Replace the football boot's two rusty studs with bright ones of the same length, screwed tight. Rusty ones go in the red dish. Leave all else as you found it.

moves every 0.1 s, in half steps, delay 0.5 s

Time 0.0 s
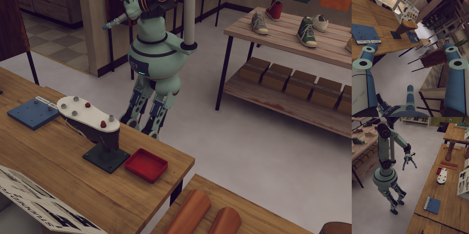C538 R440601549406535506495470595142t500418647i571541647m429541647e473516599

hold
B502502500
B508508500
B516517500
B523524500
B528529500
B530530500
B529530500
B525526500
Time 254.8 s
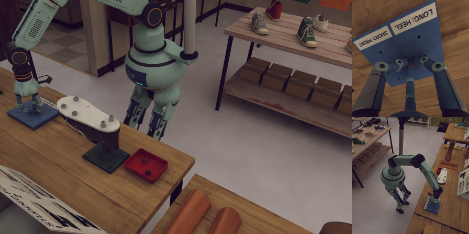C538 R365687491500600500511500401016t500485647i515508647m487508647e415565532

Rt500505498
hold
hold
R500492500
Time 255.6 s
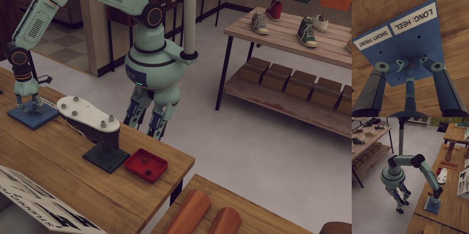C538 R365687491500600500511500401013t500486646i514508646m488506646e415565532

R535494483526500503500
R526504487520500503500
R516506493512500502500
R506504498506500500500
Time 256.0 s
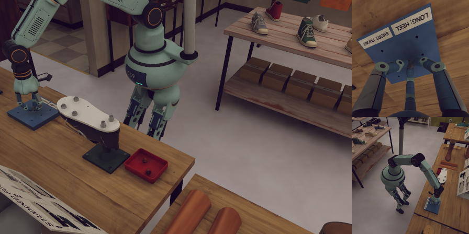C538 R366683491499600504511504401013t500486646i514508646m488506646e417563531

Ri492495496m509497496
hold
hold
hold
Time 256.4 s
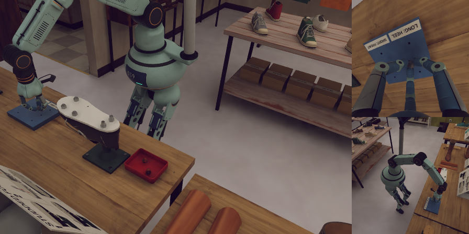C538 R372681488498598519511519402013t500486646i514508646m488506646e421565526

R502510500
R504520500
R504522500
R502514498
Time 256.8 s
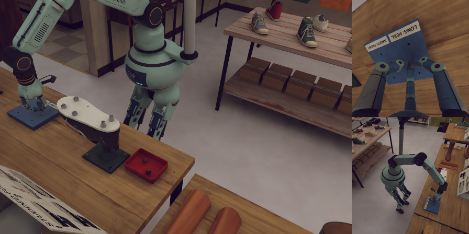C538 R373682488498598521511521403013t500486646i514507646m489507647e421566525

R500510500
R500508500
R500506500
R500506500i491496495m508495496
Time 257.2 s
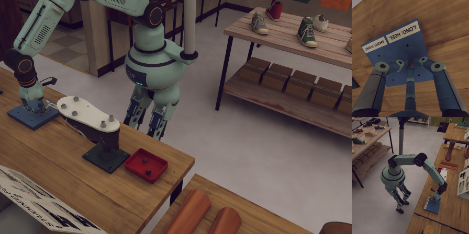C538 R373684488498598521511521403013t500486646i514507646m489507647e421567524

R500504498
hold
R500504498
R500502498
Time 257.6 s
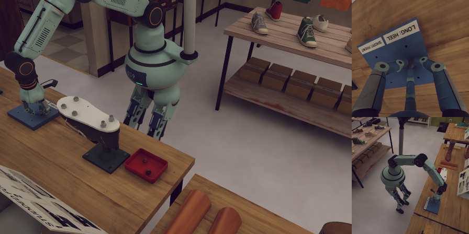C538 R373687488498598521511521403013t500486646i514507646m489507647e421568523

R500502496
hold
hold
R500500498m509498496
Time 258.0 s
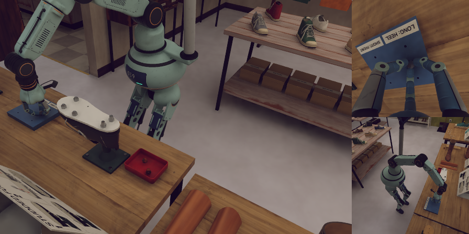C538 R373687488498598521511521403012t500486646i513507646m488506647e420569523

hold
Ri493495497
hold
hold
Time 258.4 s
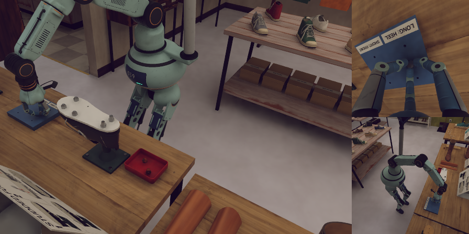C538 R373687487498598521511521403012t500486646i513507646m488506647e420569523

hold
R502498500t500504498i494497497m507498497
Rt500501499i498499499m502499499
Rt500499500i501500500m499500500
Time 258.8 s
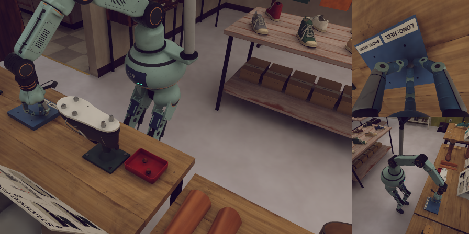C538 R373687487498598521511521403012t500486646i513507646m488506647e420570523

R500500500t500497500i503501500m497501500
Rt500495500i505502500m496503500
Rt500492500i506504500m492505500
Rt500494501i504503500m494504500
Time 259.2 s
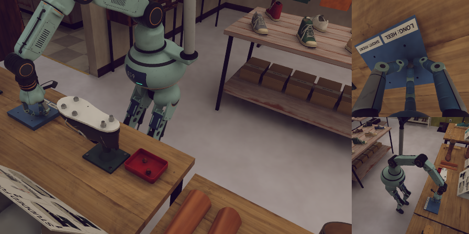C538 R373687487498598521511521403013t500486646i513507646m488507647e421569523

hold
Rt500499500m498502500
hold
hold
